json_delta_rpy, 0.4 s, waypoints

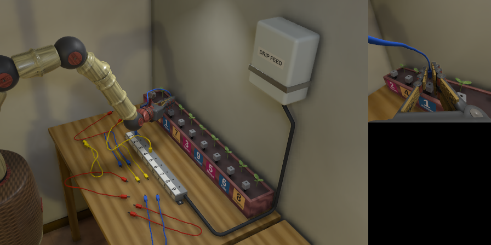R 812 323 184, 75 64 -14, 65 -76 1, 12. Base. Camera 345 -1210 1141, 28 78 -56, 95 -31 3

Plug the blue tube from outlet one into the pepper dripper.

{"arm": {"position": {"x": -1.6, "y": 1.9, "z": -15.3}, "rotation": {"roll": -0.1, "pitch": -0.2, "yaw": -0.1}, "grip": 0.00}, "base": {"forward": 0.2, "left": -0.1, "turn_left": 0.0}}
